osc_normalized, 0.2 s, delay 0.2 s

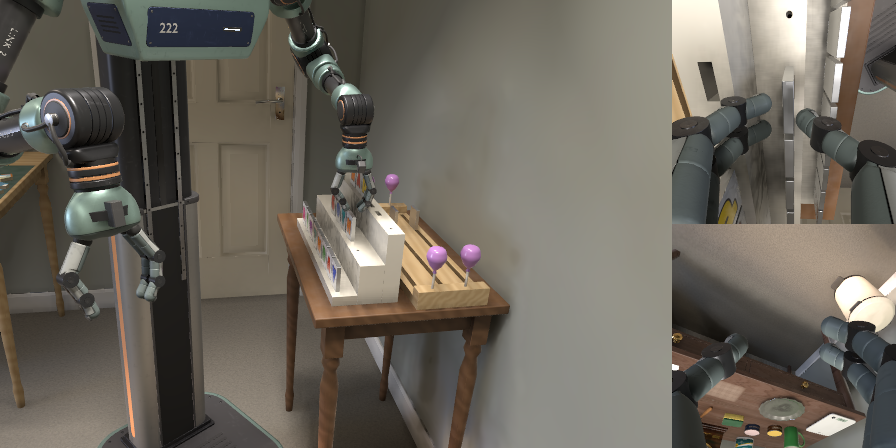R 411 -338 265, 21 0 -98, 0 100 0, 56, tips 0 -37 145, 12 36 146, -12 36 146. L 223 352 189, 3 4 -100, -62 -78 -5, 18, tips 0 18 145, 12 -18 147, -12 -17 147. Base. Camera 1022 -611 630, -62 70 -37, 73 68 6

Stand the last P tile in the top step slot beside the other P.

[0.003, 0.002, 0.000, 0.000, 0.000, 0.000, 0.10, 0.000, 0.000, 0.000, 0.000, 0.000, 0.000, 0.000, 0.000, 0.000, 0.114, 0.071, 0.037, -0.020, 0.026, -0.597, 0.68, 0.000, 0.000, 0.000, 0.000, 0.000, 0.000, 0.000, 0.000, 0.000, 0.000, 0.000, 0.000]
